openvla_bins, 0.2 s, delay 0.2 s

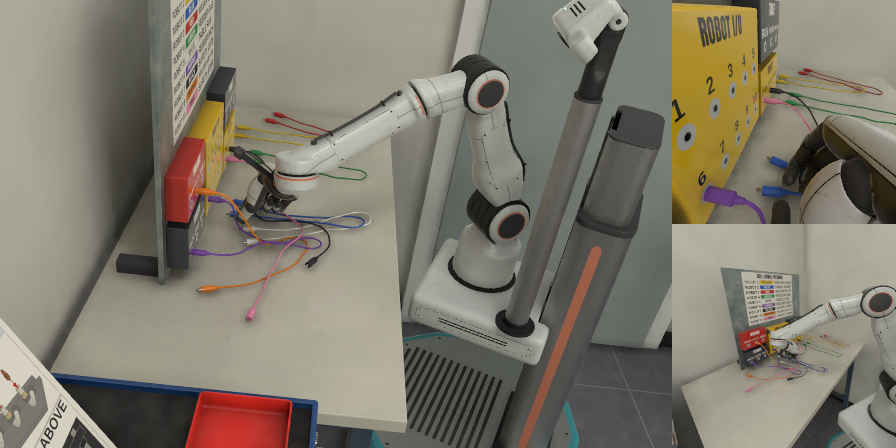R -218 -28 1634, -57 63 52, 18 -53 83, 8, tips 24 46 155, 25 88 157, 9 62 105, -14 57 94, -30 55 84. Base. Camera 918, 11 -83 -55

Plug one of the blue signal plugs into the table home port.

126 129 131 128 125 123 14 128 128 128 128 128 128 128 128 128 128 128 128 128 128 128 128 128 128
